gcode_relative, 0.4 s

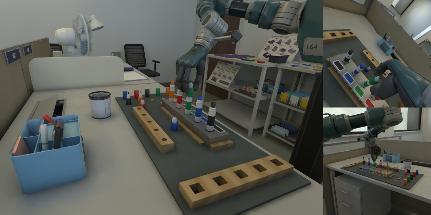R 502 -136 134, 2 -1 -100, 96 29 2, 33, tips 15 23 125, 24 70 125, 6 71 125, -10 40 66, -21 39 59. Base. Camera 840 393 304, -38 -85 -36, -92 40 3

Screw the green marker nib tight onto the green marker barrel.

G91 G1 X0.2 Y-0.6 Z0.8 A-0.1 B0.0 C0.3 S18.2
M100 (thumb) -0.1 10.0 -0.1
M100 (index) -2.0 -6.9 -2.0
M100 (middle) -2.0 -7.8 -2.9
